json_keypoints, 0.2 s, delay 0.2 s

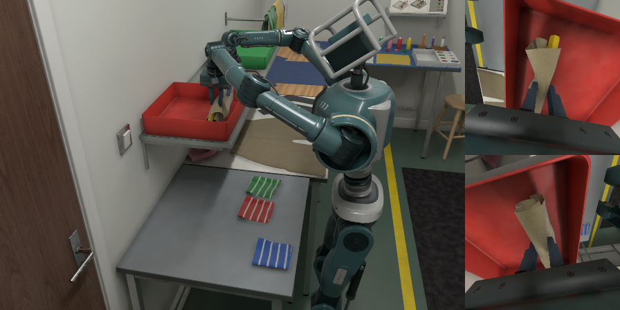R 522 -191 441, 7 35 -94, -100 0 -7, 21. L 523 -79 449, 7 -14 -99, 100 1 7, 21. Base. Camera 87 1351 1095, 22 -83 -51, -97 -24 -3
{"right": {"points": [514.2, -232.7, 553.4, 542.5, -191.1, 442.6, 501.9, -191.1, 439.7]}, "left": {"points": [514.8, -62.2, 567.4, 543.5, -78.5, 450.2, 503.0, -78.8, 447.4]}, "base": [0.0, 0.0, 0.000]}

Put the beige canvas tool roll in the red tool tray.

{"right": {"points": [512.3, -231.6, 550.0, 537.8, -190.3, 438.7, 500.9, -190.3, 436.4]}, "left": {"points": [513.8, -61.8, 562.7, 539.7, -78.5, 445.2, 502.9, -78.7, 442.9]}, "base": [0.0, -0.1, 0.000]}
